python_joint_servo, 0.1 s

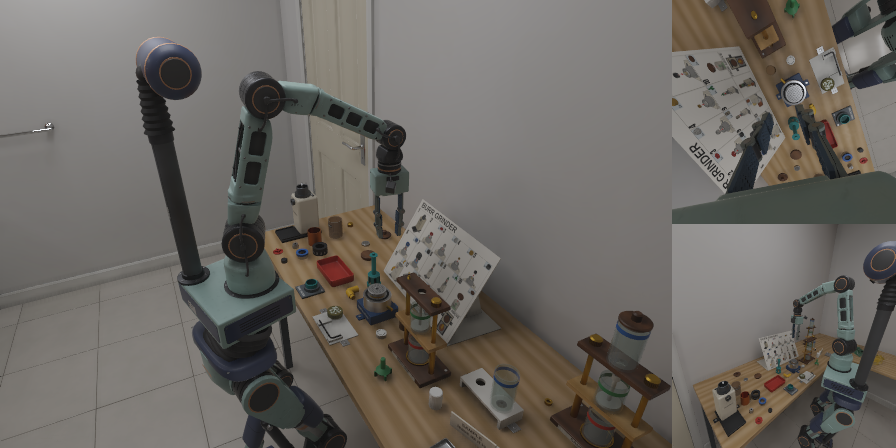R joints 32 9 14 111 -3 61 100, 416 -136 1092, 0 0 -100, -90 45 0, 42. Torso joints 388. Base. Camera -398 -961 1737, 53 70 -47, 78 -62 -5
arm.servo_j([0.559, 0.154, 0.244, 1.934, -0.047, 1.059, 1.738])
arm.gripper.move(0.042)
torso.move(0.388)
base.move(0.000, 0.000, 0.000)

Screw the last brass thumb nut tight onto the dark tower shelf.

arm.servo_j([0.559, 0.153, 0.244, 1.935, -0.047, 1.059, 1.738])
base.move(0.007, 0.034, 0.000)
